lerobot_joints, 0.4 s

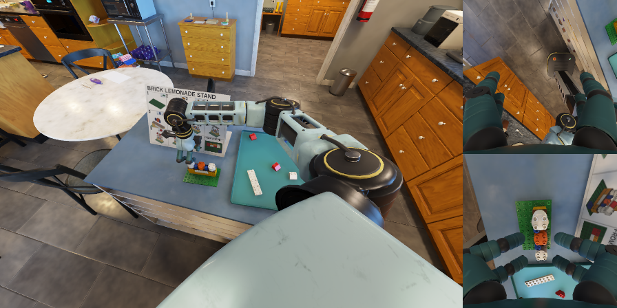R joints 66 40 -74 91 -108 91 -79, 505 -181 130, 0 -1 -100, 61 -79 1, 34, tips 19 -25 110, 19 25 109, -19 25 109, -19 -25 109. L joints 2 135 27 87 139 -113 108, 355 354 565, 0 0 -100, 0 -100 0, 112, tips 19 66 131, 19 -66 131, -19 -66 131, -19 66 131. Torso joints 803. Base. Head -41 52. Camera 109 -49 646, 46 -40 -79, -66 -75 0
{"right_j1.pos": 66.2, "right_j2.pos": 40.0, "right_j3.pos": -73.9, "right_j4.pos": 91.4, "right_j5.pos": -108.4, "right_j6.pos": 90.7, "right_j7.pos": -78.9, "right_grip.pos": 31, "right_thumb_x.pos": 18.6, "right_thumb_y.pos": -25.4, "right_thumb_z.pos": 109.7, "right_index_x.pos": 18.6, "right_index_y.pos": 25.2, "right_index_z.pos": 109.4, "right_middle_x.pos": -18.6, "right_middle_y.pos": 25.0, "right_middle_z.pos": 109.3, "right_ring_x.pos": -18.6, "right_ring_y.pos": -24.6, "right_ring_z.pos": 109.2, "left_j1.pos": 2.0, "left_j2.pos": 135.5, "left_j3.pos": 27.1, "left_j4.pos": 86.5, "left_j5.pos": 138.7, "left_j6.pos": -113.2, "left_j7.pos": 107.9, "left_grip.pos": 100, "left_thumb_x.pos": 18.6, "left_thumb_y.pos": 66.1, "left_thumb_z.pos": 131.1, "left_index_x.pos": 18.6, "left_index_y.pos": -66.1, "left_index_z.pos": 131.0, "left_middle_x.pos": -18.6, "left_middle_y.pos": -66.1, "left_middle_z.pos": 131.0, "left_ring_x.pos": -18.6, "left_ring_y.pos": 66.1, "left_ring_z.pos": 131.1, "t1.pos": 803.4, "forward.pos": 0.0, "left.pos": 0.0, "turn_left.pos": 0.0, "pan.pos": -41.4, "tilt.pos": 52.4}

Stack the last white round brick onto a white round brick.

{"right_j1.pos": 66.3, "right_j2.pos": 39.8, "right_j3.pos": -73.9, "right_j4.pos": 91.1, "right_j5.pos": -108.3, "right_j6.pos": 90.9, "right_j7.pos": -79.0, "right_grip.pos": 30, "right_thumb_x.pos": 18.6, "right_thumb_y.pos": -26.3, "right_thumb_z.pos": 109.1, "right_index_x.pos": 18.6, "right_index_y.pos": 25.8, "right_index_z.pos": 109.7, "right_middle_x.pos": -18.6, "right_middle_y.pos": 25.4, "right_middle_z.pos": 109.4, "right_ring_x.pos": -18.6, "right_ring_y.pos": -24.9, "right_ring_z.pos": 109.3, "left_j1.pos": 1.9, "left_j2.pos": 135.5, "left_j3.pos": 27.1, "left_j4.pos": 86.4, "left_j5.pos": 138.6, "left_j6.pos": -113.1, "left_j7.pos": 107.8, "left_grip.pos": 100, "left_thumb_x.pos": 18.6, "left_thumb_y.pos": 66.1, "left_thumb_z.pos": 131.1, "left_index_x.pos": 18.6, "left_index_y.pos": -66.1, "left_index_z.pos": 131.0, "left_middle_x.pos": -18.6, "left_middle_y.pos": -66.1, "left_middle_z.pos": 131.0, "left_ring_x.pos": -18.6, "left_ring_y.pos": 66.1, "left_ring_z.pos": 131.1, "t1.pos": 803.4, "forward.pos": 1.0, "left.pos": 0.9, "turn_left.pos": -0.2, "pan.pos": -41.2, "tilt.pos": 52.4}
